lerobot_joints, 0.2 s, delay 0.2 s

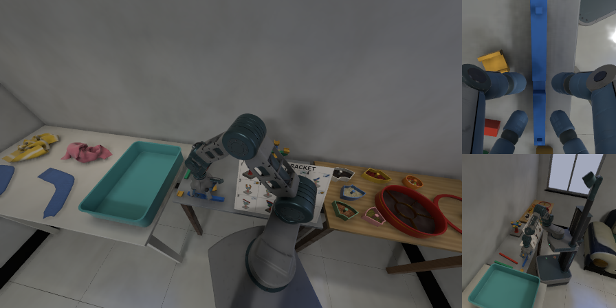R joints 44 -92 38 105 0 37 -61, 438 174 806, 0 -1 -100, -33 95 0, 45, tips 0 -32 157, 32 0 157, 0 32 158, -32 0 157. Torso joints 581. Base. Head -15 48. Camera 16 143 1551, 65 -17 -74, -26 -97 0
{"j1.pos": 44.0, "j2.pos": -92.3, "j3.pos": 38.1, "j4.pos": 105.5, "j5.pos": 0.1, "j6.pos": 36.8, "j7.pos": -60.8, "grip.pos": 28, "thumb_x.pos": 0.0, "thumb_y.pos": -32.3, "thumb_z.pos": 157.1, "index_x.pos": 31.9, "index_y.pos": 0.0, "index_z.pos": 157.4, "middle_x.pos": 0.0, "middle_y.pos": 32.0, "middle_z.pos": 157.8, "ring_x.pos": -31.8, "ring_y.pos": 0.0, "ring_z.pos": 157.4, "t1.pos": 581.0, "forward.pos": 0.0, "left.pos": 0.0, "turn_left.pos": 0.0, "pan.pos": -15.1, "tilt.pos": 47.9}

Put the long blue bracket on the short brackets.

{"j1.pos": 44.2, "j2.pos": -92.2, "j3.pos": 38.8, "j4.pos": 105.7, "j5.pos": -0.3, "j6.pos": 35.4, "j7.pos": -61.2, "grip.pos": 28, "thumb_x.pos": 0.0, "thumb_y.pos": -33.0, "thumb_z.pos": 157.2, "index_x.pos": 32.0, "index_y.pos": 0.0, "index_z.pos": 157.3, "middle_x.pos": 0.0, "middle_y.pos": 31.8, "middle_z.pos": 157.7, "ring_x.pos": -32.5, "ring_y.pos": 0.0, "ring_z.pos": 157.4, "t1.pos": 581.0, "forward.pos": 0.1, "left.pos": 0.0, "turn_left.pos": 0.0, "pan.pos": -15.0, "tilt.pos": 47.9}
